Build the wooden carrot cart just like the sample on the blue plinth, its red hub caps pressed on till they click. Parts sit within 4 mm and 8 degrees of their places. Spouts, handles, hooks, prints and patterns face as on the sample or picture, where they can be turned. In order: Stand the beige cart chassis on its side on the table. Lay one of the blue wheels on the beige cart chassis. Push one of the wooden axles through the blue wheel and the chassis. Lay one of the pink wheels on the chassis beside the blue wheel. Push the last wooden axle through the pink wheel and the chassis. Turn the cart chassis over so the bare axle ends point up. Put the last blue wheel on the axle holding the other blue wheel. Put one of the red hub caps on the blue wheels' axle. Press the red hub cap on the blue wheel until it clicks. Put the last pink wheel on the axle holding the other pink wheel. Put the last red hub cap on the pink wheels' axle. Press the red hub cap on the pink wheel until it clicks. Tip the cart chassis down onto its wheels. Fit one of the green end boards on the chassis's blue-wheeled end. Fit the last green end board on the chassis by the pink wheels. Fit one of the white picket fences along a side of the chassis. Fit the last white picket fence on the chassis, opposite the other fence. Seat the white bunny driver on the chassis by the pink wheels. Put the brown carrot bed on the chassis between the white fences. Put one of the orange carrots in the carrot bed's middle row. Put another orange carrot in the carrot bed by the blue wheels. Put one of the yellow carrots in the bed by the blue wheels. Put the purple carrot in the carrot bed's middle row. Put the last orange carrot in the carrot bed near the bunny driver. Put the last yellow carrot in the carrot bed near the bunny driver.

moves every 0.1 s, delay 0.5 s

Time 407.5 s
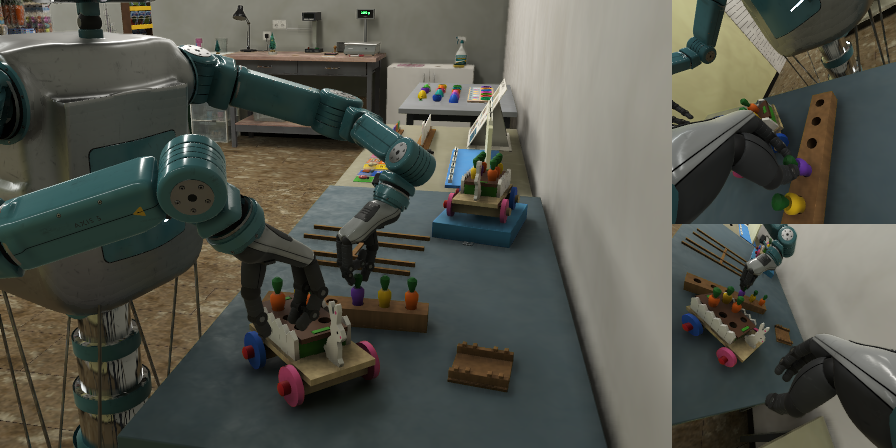C519 R484588426500600500581500558029t515525624i524569625m506569625e398558410 L510614522500600500580500560004t515467624i516440625m506457572e501554596

Lm500500497
L500496500
L500489500m500500497
L500478498
L501467496e504483500
L503458494500498500500m500499498
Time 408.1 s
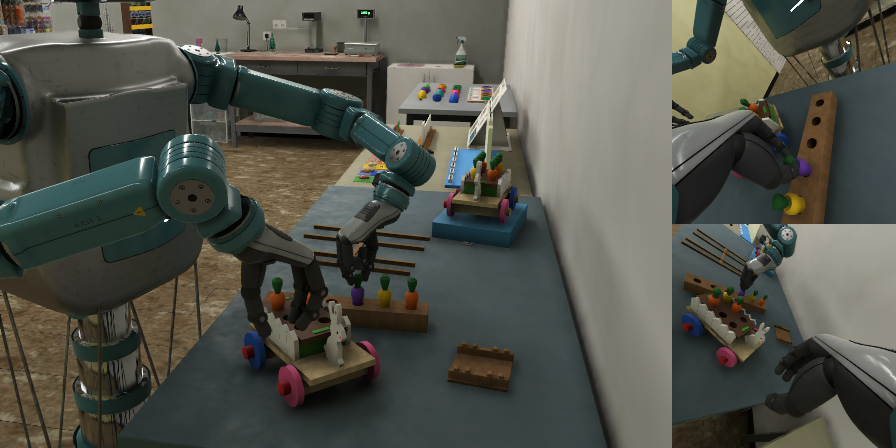C519 R484588426500600500581500558029t515525624i524569625m506569625e398558410 L510614522500600500580500560004t515467624i516440625m507456567e501554596

L504451490500497500500
L504447488500497500500
L505445487500496500500
L505445487500496500500e505473486
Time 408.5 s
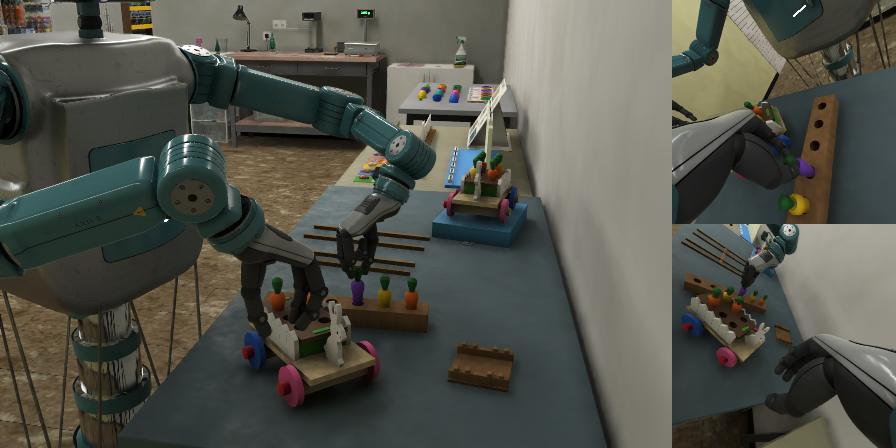C519 R484588426500600500581500558029t515525624i524569625m506569625e398558410 L510608521500600499580500560004t515467624i516440625m507456564e501550596

L505445487500496500500e504472485
L504446487500496501500e502474484
L504446487500497501500e500473482
L501449483500495500500
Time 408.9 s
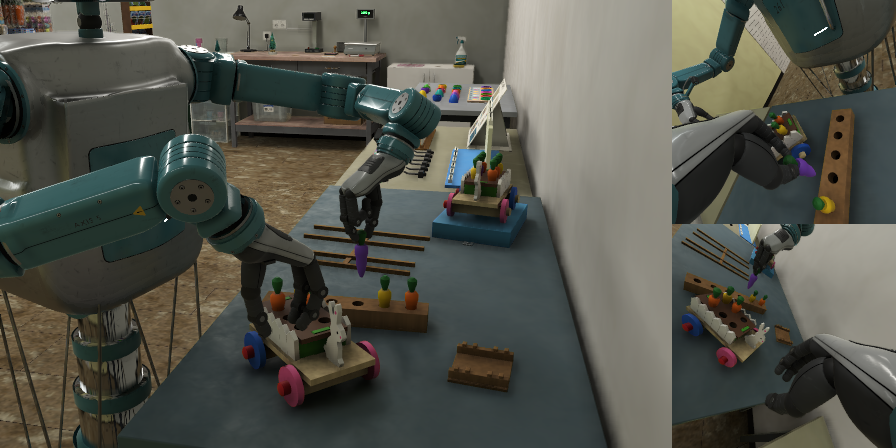C519 R484588426500600500581500558029t515525624i524569625m506569625e398557410 L511590518500600499578500563004t515467624i516440625m507455563e503544594

L495454476500490500500
L486466468500485500500
L477482460499481500500
L470494455499478500500e497489489
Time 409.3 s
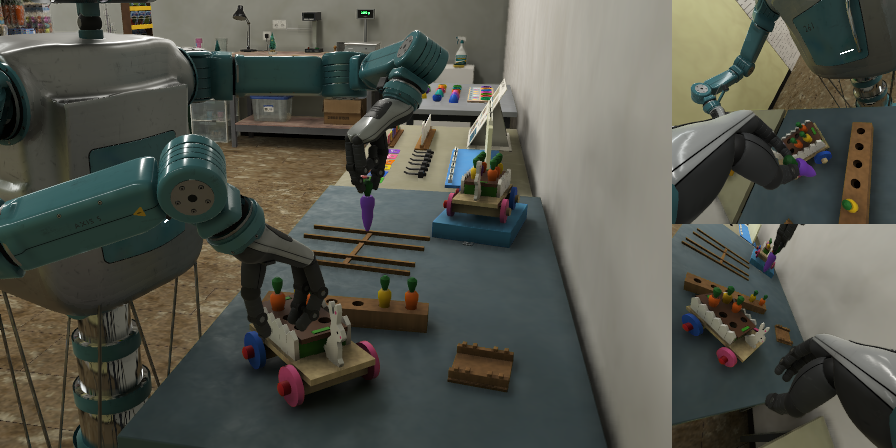C519 R484588426500600500581500558029t515525624i524569625m506569625e398558410 L513566512500600499574501567004t515467624i516440625m507455563e505533588

L468499454498477500500
L467506456498478500500
L467516461498480500500
L471529473499484500500
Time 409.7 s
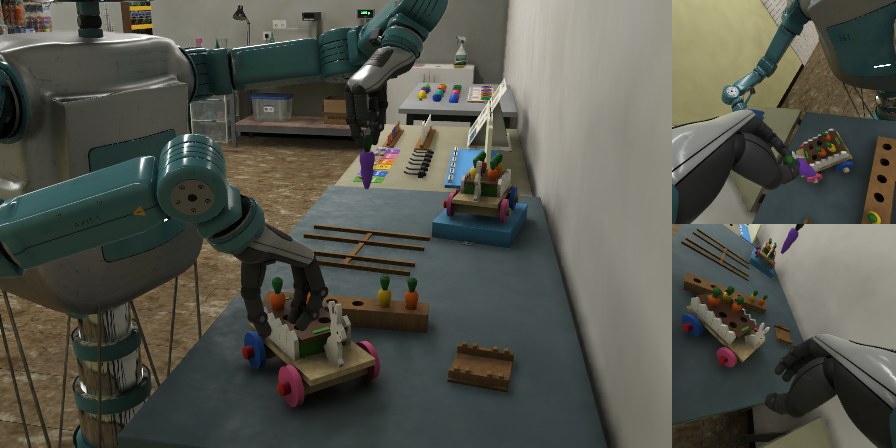C519 R484588426500600500581500558029t515525624i524569625m506569625e398557410 L510546500500600500562501579004t515467624i516440625m507455562e504522579

L477542490499491500500e502510501
L483552502e504516508
L486555507
L486555508
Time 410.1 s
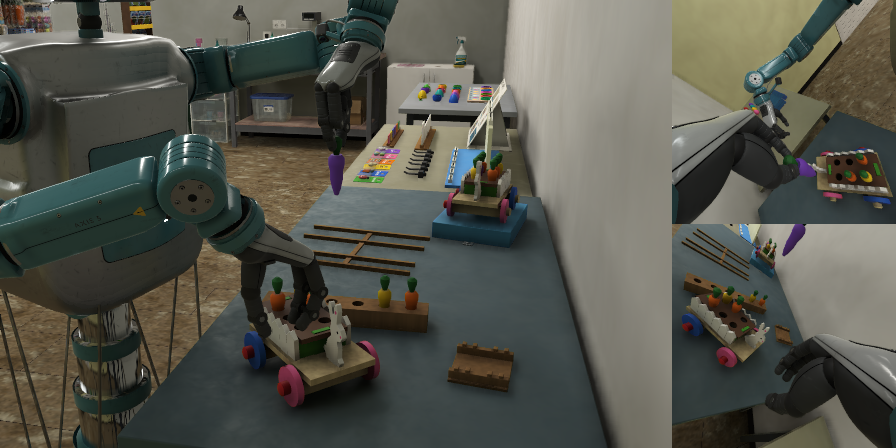C519 R484588426500600500581500558029t515525624i524569625m506569625e398558410 L497547481500600498533502594004t515467624i516440625m507455562e502518572

L486555508
L488548507
L492538505
L496526502
